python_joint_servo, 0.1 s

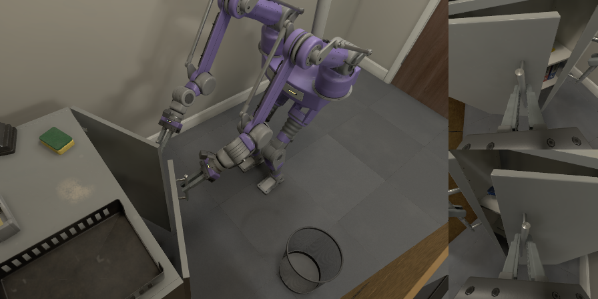R joints -8 53 141 18 32 155, 668 -25 693, 72 29 -63, 37 -93 0, 12. L joints 5 54 143 33 36 138, 668 165 684, 75 -25 -61, -32 -95 0, 12. Torso joints 261. Camera 975 690 1666, -42 -46 -78, -79 61 6
right.servo_j([-0.145, 0.932, 2.457, 0.319, 0.561, 2.703])
right.gripper.move(0.012)
left.servo_j([0.083, 0.947, 2.499, 0.575, 0.622, 2.411])
left.gripper.move(0.012)
torso.move(0.261)

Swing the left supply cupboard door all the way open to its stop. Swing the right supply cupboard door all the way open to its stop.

right.servo_j([-0.094, 0.867, 2.577, 0.385, 0.586, 2.621])
right.gripper.move(0.000)
left.servo_j([0.151, 0.900, 2.600, 0.642, 0.675, 2.317])
left.gripper.move(0.000)
